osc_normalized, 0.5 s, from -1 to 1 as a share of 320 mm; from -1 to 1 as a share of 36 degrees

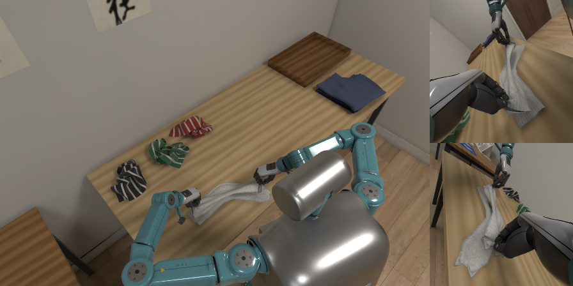R 428 -55 76, 5 7 -100, 56 83 9, 0, tips 16 42 123, 20 56 125, 5 53 124. L 461 263 75, 3 -8 -100, -37 93 -9, 0, tips 14 -45 122, 22 -53 125, 4 -54 125. Base. Camera -116 420 1223, 57 -26 -78, -43 -90 -2

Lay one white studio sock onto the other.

[-0.044, 0.005, -0.104, 0.000, 0.000, 0.000, 1.00, 0.000, 0.000, 0.000, 0.000, 0.000, 0.000, 0.000, 0.000, 0.000, -0.050, 0.026, -0.102, 0.000, 0.000, 0.000, 1.00, 0.000, 0.000, 0.000, 0.000, 0.000, 0.000, 0.000, 0.000, 0.000, 0.000, 0.000, 0.000]
